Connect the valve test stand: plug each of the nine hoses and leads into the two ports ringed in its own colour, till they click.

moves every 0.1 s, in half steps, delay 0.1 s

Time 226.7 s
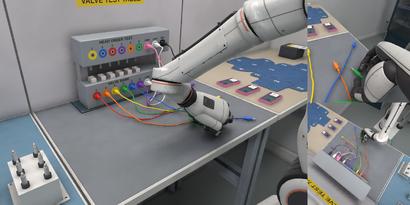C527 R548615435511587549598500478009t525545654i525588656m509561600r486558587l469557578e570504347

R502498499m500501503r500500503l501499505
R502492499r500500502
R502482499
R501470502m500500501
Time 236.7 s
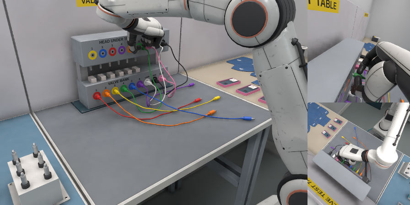C527 R488563490494587549577473558000t525551655i526578657m509564589r486561580l469560572e547515367

R505498496501500502500t500498500i500502500
R508500494503500503500t500497500i500503500
R511500485507498505500t500497500
R516502479509496508500t499505500i500496500m499498516r500496514l502496512
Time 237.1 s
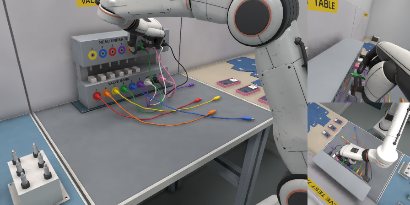C527 R488563489493586550577473558004t525548655i526581657m509564589r486561580l469560572e548514366

R519502476510498510500t499507500
R516502479509498508500i501494500
R508502488505498503500t500500499i500498500
R502500496501500502500t501507496i501491495m500500499r500500499l500500499
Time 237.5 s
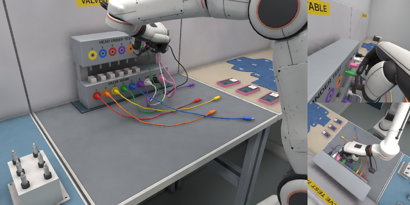C527 R491564485487582556577473558000t524554655i527577657m509562605r486557593l470556584e555510360

R498496501t501508496i501491495m500500496r500500496l500500497
R498494504t501504499i501495498m500500496r500500496l500500496
R495496507t501505498i501495497m500500496r500501496l500501497
R491498508t502506498i501494497
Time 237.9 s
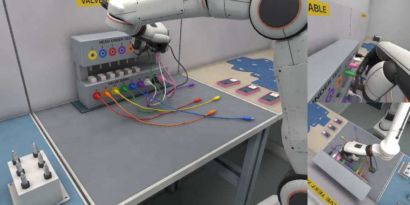C527 R491563485486581556577473557000t523555654i526575657m509562601r486557590l470556581e555510360

R489500509t502507497i501493496m500500498l501501499
R486498511r500500499
R487496513t502508497i501492496m500500499l501500499
R489494515i502491496m500500499r500500499
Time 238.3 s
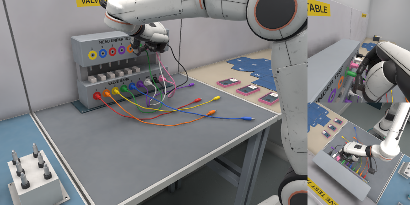C527 R490563486487581556578473557000t523555654i526575656m509562599r486558588l470557579e554510361

Rt503509496r500501498l500500499
hold
Rt503510495i502489495m500500498l500500499
hold
R492500506t502511495i501489494r500500499
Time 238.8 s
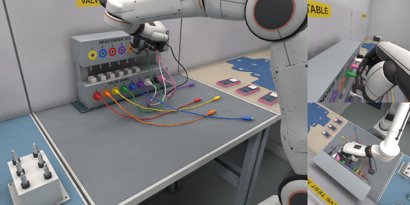C527 R490562487486581556578473557000t524555654i527576656m509562597r486559586l469557578e553511361

R497498503t502506496i501494496m500500502r500500501l501500501
R505498496t502497499i500505499m500500503r500500503l500500502
R508498494t501491500i498512500m500500503r500500505l500500504
R509496492t500489502i497513501m500500503r500501505l500500504
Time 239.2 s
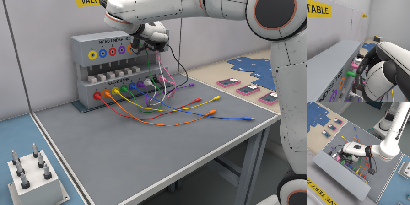C527 R490562486486581556577473557000t525554653i527578655m509562598r486558588l469557579e554510361

R510490490t500493501i499508501m500500503r500500503
R511480485i500502500m500500503r500499502l500500502
R518468478m500500503l501499501
R525460471m500500503r500499502l501499501
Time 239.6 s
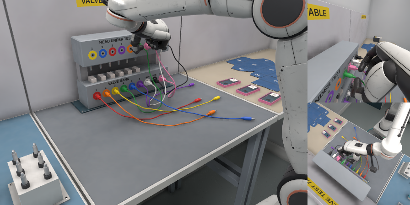C527 R492560484486581556577473558009t525545655i525589657m509562602r486558592l469557583e556509359

R532452460m500500503l501499501
R540452448500504500500
R557476437497524503500
R571506431492548506500
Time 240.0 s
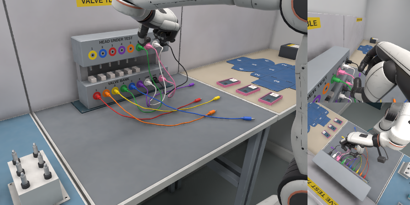C527 R499550474488581557579473555009t525545655i525589656m509562605r486557594l470555584e563506352

R573540435492560509500
R571562441493564511500
R572576449493568511500
R571580454493568511500
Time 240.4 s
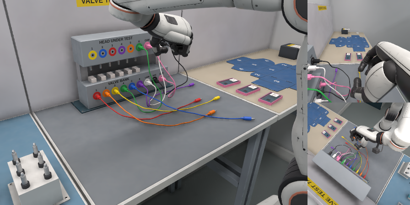C527 R516560460505583555597483516009t525545655i525589656m509562605r486557594l470555584e563506351

R569586461496568511500
R569590464498568510500
R567592471499568508500
R565594475500566510500
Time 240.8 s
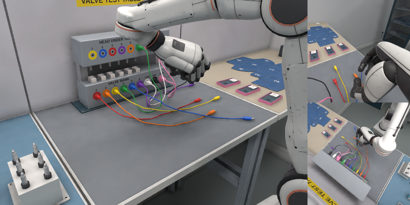C527 R531579451523585547594492467009t525545655i525589656m509562605r486557594l470555584e559508357

R563598482500566510500
R559596487502562509500
R546578496502548506500
R534558500501534504500
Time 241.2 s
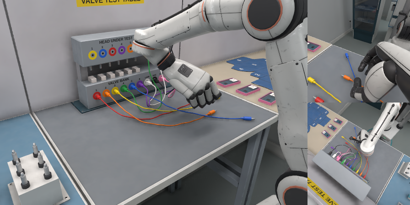C527 R545600447538586534569499428009t525545655i525589656m509562605r486557594l470555584e555512368

R518530503500516503500
R508510501500504503500
R502500499
hold
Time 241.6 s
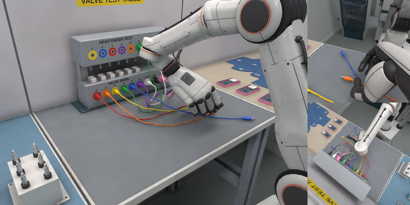C527 R548606448540586530560500420009t525545655i525589656m509562605r486557594l470555584e555515374

hold
hold
R514506507500502500500
R523516515500504500500
R528526521500504500500
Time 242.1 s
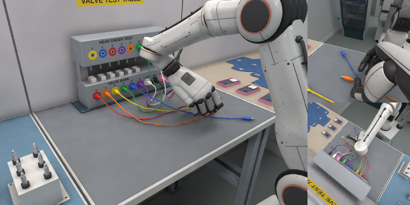C527 R549606448540587530560500420009t525545655i525589656m509562605r486557594l470555584e555515374

R526530522500504500500t500503500i500497500
R517532514t500505500i500495500
R508528504
R503518497t500503500i501495500
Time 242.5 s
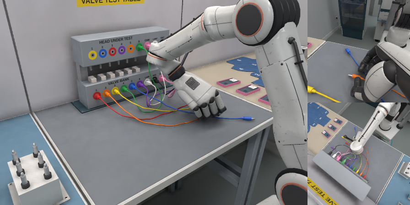C527 R554613453541587529558500418005t525548655i525586657m509562605r486557594l470555584e555518379

R500510497t500502500i501495500
Rt500502500i501495500
R502502499t499500499i500497499
Rt500507497i501492496m500500496r500500497l500501497
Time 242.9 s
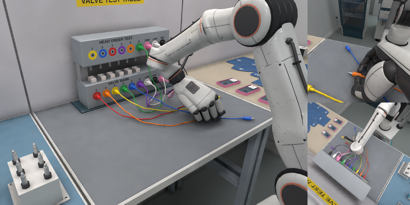C527 R554616453541586529558500418000t525551655i526581657m509562605r486557594l470555584e554518380

Rt501513494i502487493m500499495r500500496l501500496
Rt501514494i503487493m500500495r500500496l501501496
R502496499t500512495i502489494m500500495r500500496l501501496
R502490499t500511496i501490495m500500495r500500496
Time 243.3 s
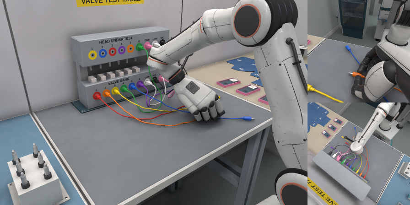C527 R554616453541587529558500418000t525551654i526579656m509561601r486557590l470556581e554518380

R502484499t501509496i501492496m500500496r500501496l500501497
R502476499t501505498i501495498m500500496r499501496l500501497
R502466499t501503499i501496499m500500496r499501496l500501497
R499458496500498500500m500500496r500501496l500501497
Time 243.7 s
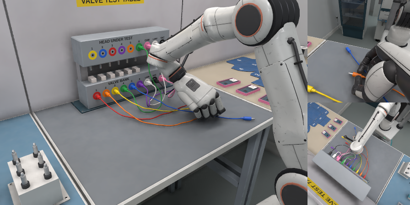C527 R554613453541587529558500419000t524551654i526579656m509562595r486558585l470558576e555517379

R479446484497482497500m500501497r500501497l500501497
R455436467498464494500t500504498m500502498r500502498
R429430455500452490500t500505497i500495497m500502498r499502498
R412430453498444488500t500506497
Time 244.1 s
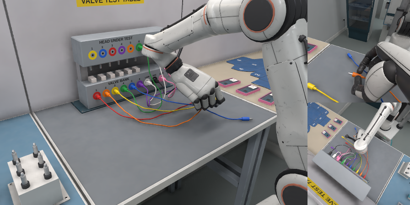C527 R549601450537587533569498428000t525551655i526579657m509563590r486559581l469559573e556513371

R402430459498440488500t500507497i501493497
R401428471500436487500t501508496i502493496r500501499
R402430488498434488500t501509496i502492495
R402430503495432488500
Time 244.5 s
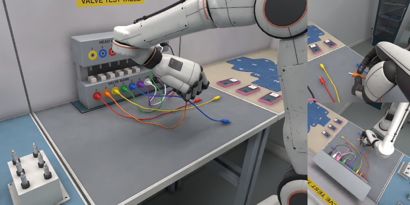C527 R528586442526584548593491465000t524551654i526579657m509564589r486560580l469559572e556508357

R405430524495432488500i501491496
R410432545494432487500
R418440570493434488500
R425448588493438488500
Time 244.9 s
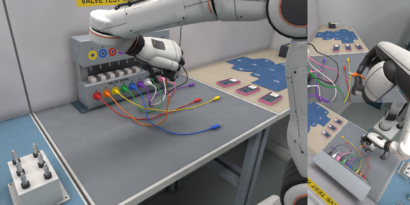C527 R506571447508585552597481515000t525551655i526579657m509564589r486561580l469559572e557507351

R435462600495446488500
R443474604500454490500
R454488589501468494500
R465498565502482499500
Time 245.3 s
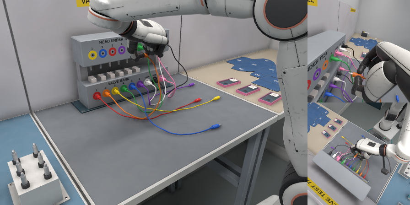C527 R490563467497588548581474553000t525551655i526579657m509564589r486561580l469559572e553509356

R478502539504490502500
R491502520
R498500510
Rt500508497i501492496
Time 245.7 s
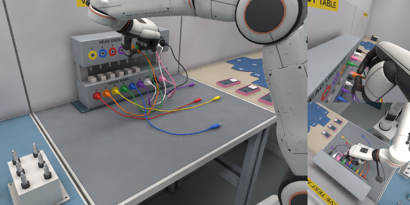C527 R484563477494588548575473560000t525551655i526579657m509564589r486561580l469559572e549512361

Rt500505498i501495497
Rt500504498i501496498
Rm500500501
Rr500500501
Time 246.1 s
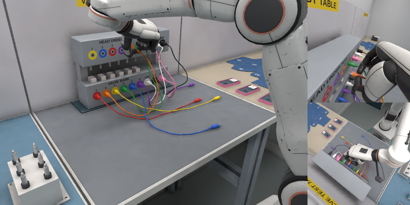C527 R484563478493587548575473560000t524551655i526579657m509564589r486561580l469559572e549512361

Rl500500501
R503498500
R501498502501504502500
R498498504501510502500
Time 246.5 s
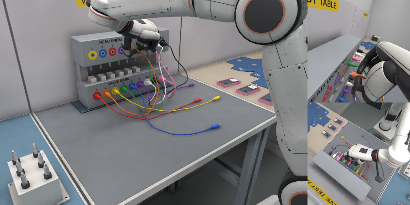C527 R484563478493587549575473560000t524551655i526579657m509564590r486561581l469559573e549512361

R497498505501510502500
R496498508501508502500
R496496508501506502500l501500500
R495498509501504502500
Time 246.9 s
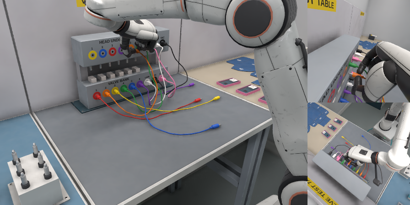C527 R483563479495587550579473554000t524551655i526579657m509564590r486561581l469559573e546514364

R496496508
R498498507
R498498507
R498498507
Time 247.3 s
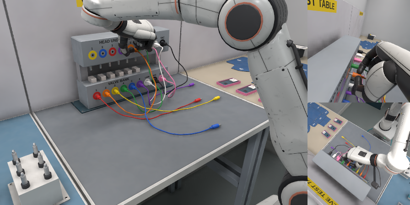C527 R481563481496586550581473553000t524551655i526579657m509564590r486561581l469559573e543516366

hold
Rt501505498i501495497
Rt501506498i501494497r500500499
Rt501507498l500500499
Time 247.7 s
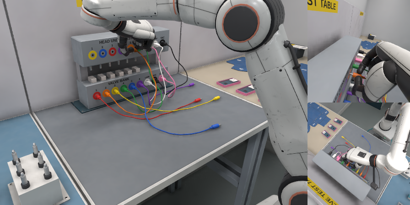C527 R481563482496586550581473553000t524551654i526579657m509564590r486561581l469559573e543517366

Rt502509496i502491495
R501498502t503515493i503486492m500500501r499500500l501500501
R500498503t503520490i503481488l501500501
R498498504i503481488m500500499l501500500
